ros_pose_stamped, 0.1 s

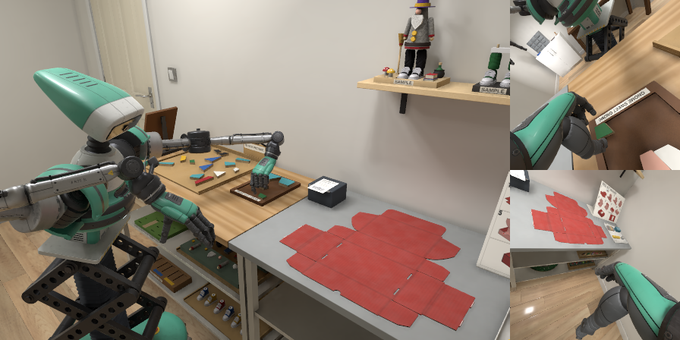R 404 -290 225, 0 0 -100, 100 0 0, 96, tips 15 -12 123, 21 106 124, 4 106 125, -13 107 122, -28 104 102. L 558 335 55, 0 0 -100, 64 77 0, 32, tips 15 -15 124, 15 -79 125, 6 -43 74, -10 -40 66, -21 -39 60. Base. Camera 624 -1036 725, -6 92 -39, 100 5 -3
right_pose: {position: {x: 0.4042, y: -0.2905, z: 0.2254}, orientation: {x: -0.707, y: -0.707, z: 0.000, w: 0.001}}
right_gripper: {position: 0.0960}
right_thumb: {thumb_x: 0.0149, thumb_y: -0.0120, thumb_z: 0.1231}
right_index: {index_x: 0.0211, index_y: 0.1056, index_z: 0.1242}
right_middle: {middle_x: 0.0039, middle_y: 0.1063, middle_z: 0.1253}
right_ring: {ring_x: -0.0126, ring_y: 0.1067, ring_z: 0.1216}
right_little: {little_x: -0.0282, little_y: 0.1043, little_z: 0.1022}
left_pose: {position: {x: 0.5581, y: 0.3346, z: 0.0552}, orientation: {x: 0.342, y: 0.940, z: 0.002, w: 0.002}}
left_gripper: {position: 0.0316}
left_thumb: {thumb_x: 0.0149, thumb_y: -0.0146, thumb_z: 0.1242}
left_index: {index_x: 0.0149, index_y: -0.0795, index_z: 0.1253}
left_middle: {middle_x: 0.0064, middle_y: -0.0430, middle_z: 0.0739}
left_ring: {ring_x: -0.0100, ring_y: -0.0402, ring_z: 0.0660}
left_little: {little_x: -0.0211, little_y: -0.0389, little_z: 0.0597}
base: {forward: 0.0000, left: 0.0000, turn_left: 0.000}

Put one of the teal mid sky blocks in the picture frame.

right_pose: {position: {x: 0.4037, y: -0.2897, z: 0.2256}, orientation: {x: -0.707, y: -0.707, z: 0.000, w: 0.000}}
left_pose: {position: {x: 0.5184, y: 0.3623, z: 0.0645}, orientation: {x: 0.303, y: 0.953, z: 0.002, w: 0.002}}
left_gripper: {position: 0.0333}
left_thumb: {thumb_x: 0.0150, thumb_y: -0.0135, thumb_z: 0.1241}
left_index: {index_x: 0.0149, index_y: -0.0803, index_z: 0.1253}
left_middle: {middle_x: 0.0065, middle_y: -0.0430, middle_z: 0.0741}
left_ring: {ring_x: -0.0100, ring_y: -0.0403, ring_z: 0.0661}
left_little: {little_x: -0.0208, little_y: -0.0389, little_z: 0.0598}
